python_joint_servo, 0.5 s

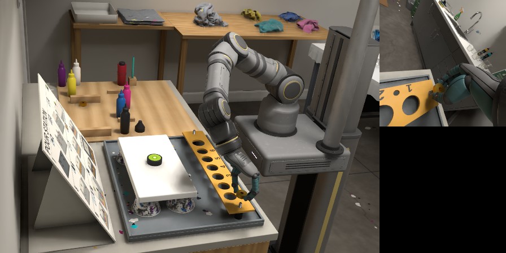R joints -4 58 63 80 -15 58 -73, 339 400 90, -1 0 -100, -61 79 0, 20, tips 13 21 104, 18 54 105, 4 54 105. Torso joints 555. Base. Camera 776 1263 741, -27 -85 -45, -96 26 10
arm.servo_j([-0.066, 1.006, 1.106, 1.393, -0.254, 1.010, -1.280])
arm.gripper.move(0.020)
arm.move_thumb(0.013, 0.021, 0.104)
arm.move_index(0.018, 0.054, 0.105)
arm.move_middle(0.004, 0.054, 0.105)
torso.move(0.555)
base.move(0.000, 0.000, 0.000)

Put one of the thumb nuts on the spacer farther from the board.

arm.servo_j([-0.071, 1.036, 1.084, 1.409, -0.266, 0.971, -1.295])
arm.gripper.move(0.005)
arm.move_thumb(0.013, 0.035, 0.101)
arm.move_index(0.017, 0.044, 0.103)
arm.move_middle(0.004, 0.050, 0.104)
